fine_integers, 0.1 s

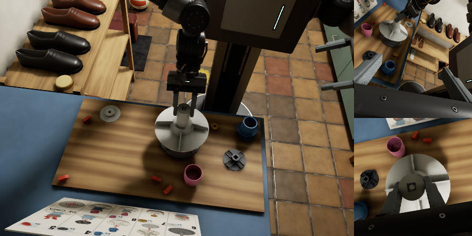R 505 -166 1029, 50 7 -87, 14 -99 0, 40. L 374 189 1183, 4 -87 -49, -96 -17 22, 110. Base. Camera 997 -116 1743, -54 -8 -84, -21 98 5
50495,-16611,102878,-29942,-2104,-8025,3951,37388,18881,118253,17635,-12959,8085,11000,0,0,0

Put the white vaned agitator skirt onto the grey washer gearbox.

50512,-16601,100266,-29947,-2120,-8011,2965,37393,18880,118243,17634,-12959,8084,11000,3,-1,0
